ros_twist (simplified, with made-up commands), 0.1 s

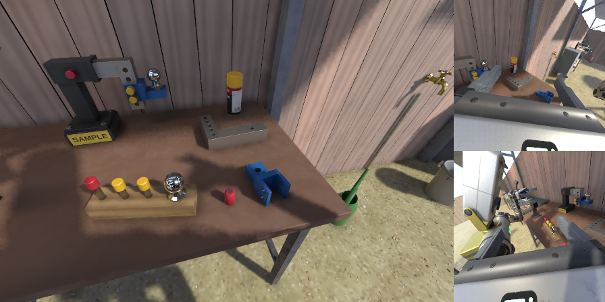R 208 -269 411, 23 97 -7, 97 -23 -9, 110. L 352 214 395, 72 -69 -9, -69 -72 -4, 110. Base. Camera 124 -9 418, 76 -8 -65, -11 -99 0

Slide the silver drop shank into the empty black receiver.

right_twist: {linear: {x: 0.000, y: 0.000, z: 0.000}, angular: {x: 0.00, y: 0.00, z: 0.00}}
right_gripper: {position: 0.110}
left_twist: {linear: {x: 0.000, y: 0.000, z: 0.000}, angular: {x: 0.00, y: 0.00, z: 0.00}}
left_gripper: {position: 0.110}
cmd_vel: {linear: {x: 0.069, y: -0.001}, angular: {z: -0.36}}
